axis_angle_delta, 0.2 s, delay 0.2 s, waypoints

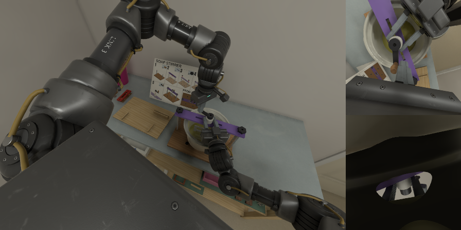R 527 129 212, 79 61 -5, -61 79 0, 37. L 515 182 262, 0 0 -100, -93 36 0, 0. Base. Head 37 51. Camera 111 47 719, 51 38 -78, 60 -80 0

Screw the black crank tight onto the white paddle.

right position: 0.0 -0.1 0.0; rotation: -0.56 0.81 0.16 0.8; gripper: 2.7
left position: 6.8 -4.0 0.0; rotation: 0.00 0.00 1.00 4.5
base: 0.0 0.0 0.0
